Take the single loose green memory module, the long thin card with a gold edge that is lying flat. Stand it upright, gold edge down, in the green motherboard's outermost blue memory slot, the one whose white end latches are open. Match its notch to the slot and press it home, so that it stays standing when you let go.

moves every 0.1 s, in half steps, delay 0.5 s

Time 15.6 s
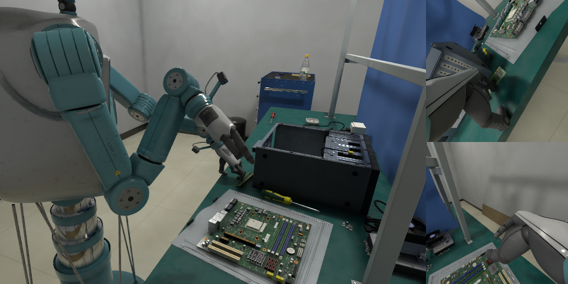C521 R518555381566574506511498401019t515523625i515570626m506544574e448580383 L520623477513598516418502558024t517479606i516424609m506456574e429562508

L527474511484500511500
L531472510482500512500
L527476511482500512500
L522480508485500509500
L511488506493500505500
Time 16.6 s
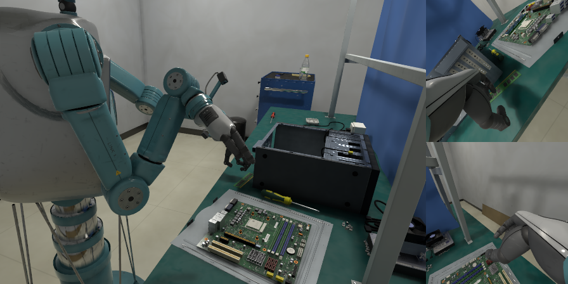C521 R518555381567574506511498401019t515523625i515570626m506544574e448580383 L526615481501600501418500558022t517479606i517428608m506456574e438553507

L483508458522500485500
L485508454523500483500
L484510452525500483500
L488510451523500483500
L508518447518502486500
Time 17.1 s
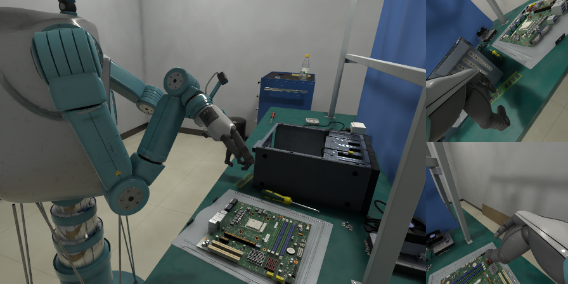C521 R518555381566574506511498401019t515523625i515570626m506544574e448580383 L526615479502600503418500558022t517479606i517428608m506456574e438553507

L527528450513502491500
L526532466507500496500e526490456
L513524485e518490480
L504516499e509492496
L502510500e506492499
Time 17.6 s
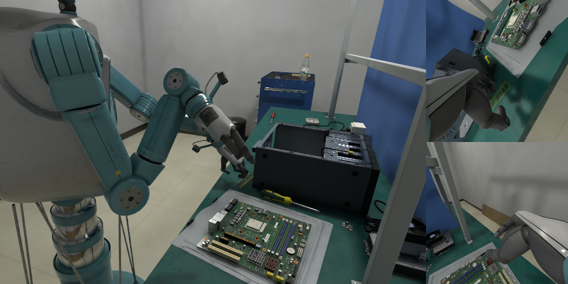C521 R518555381566574506511498401019t515523625i515570626m506544574e448580383 L522616469516596522418500558022t517479606i517428608m506456574e432560505

Le504496499
L500506500
Li499498501
hold
Lt500497500i500501501
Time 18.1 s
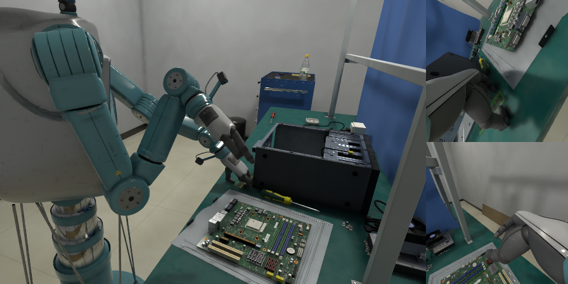C521 R518555381567574506511498401019t515523625i515570626m506544574e448581383 L527623462520594528419500558021t517479606i517428607m506456574e437559496

Lt500495500i500504501
hold
Lt501496500i501504501
Li501504500
Li501505500
Lt500502500i500501500
Lt500500499i500502499m500500499
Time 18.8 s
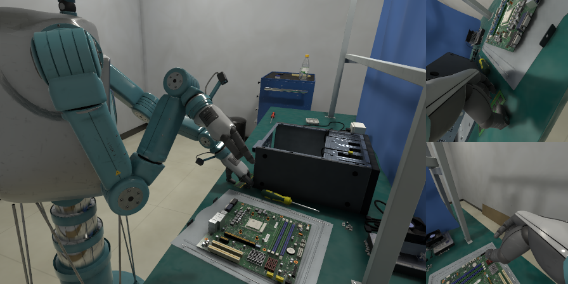C521 R518555381566574506511498401019t515523625i515570626m506544574e448580383 L527623462520594527419501558019t517477606i517430607m506456574e437559496

Lt500497499i500504499m500500497
Lt500494499i501506499
Lm500500497
Lm500500497
Lt500494498i501506498m500500497
Lm500500497
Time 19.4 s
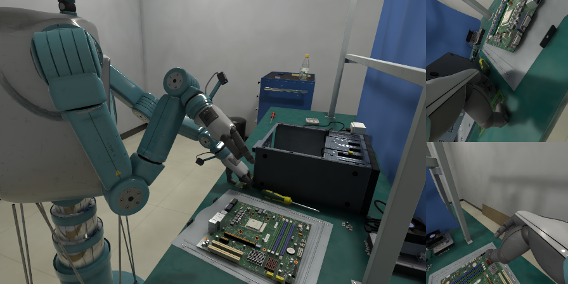C521 R518555381566574506511498401019t515523625i515570626m506544574e448580383 L527623462520594527419501558015t517475606i518433607m506456574e437559496

hold
Lm500500497
L495506505
L489504508
L480502512m500500497
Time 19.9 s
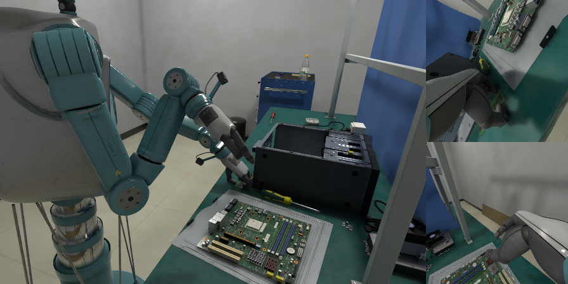C521 R518555381567574506511498401019t515523625i515570626m506544574e448580383 L527623461520594527419501558014t517474607i517434607m506456569e437559496

L471502516
L463502520
L461504520t501495498m500499499
L467504517
L476504513
L487506509
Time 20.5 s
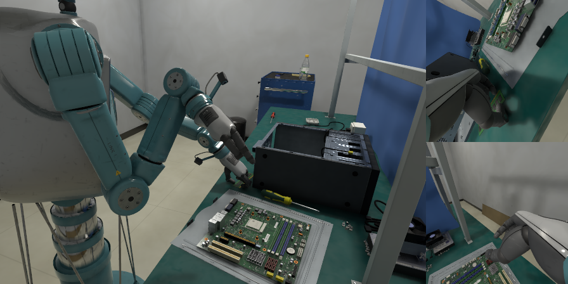C521 R518555381566574506511498401019t515523625i515570626m506544574e448580383 L525623463520594527419500558014t517474607i517434607m506456565e436560498

hold
L496506503
hold
Lt501496498i501505498
L496504503t500499500i500502500
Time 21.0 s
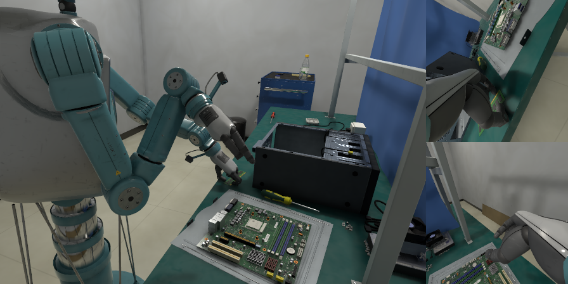C521 R518555381567574506511498401019t515523625i515570626m506544574e448580383 L517623467520594527419500558014t517474607i517434608m506455563e429563505

Lt500501500i500499500
Lt500502500
L498502500t500503500i500498500
L498496500t500503500i500497500
L500486502t499504500i499495500
L511474514496500503500m500501502
L520468529493500505500m500501506
L524474538484500511500
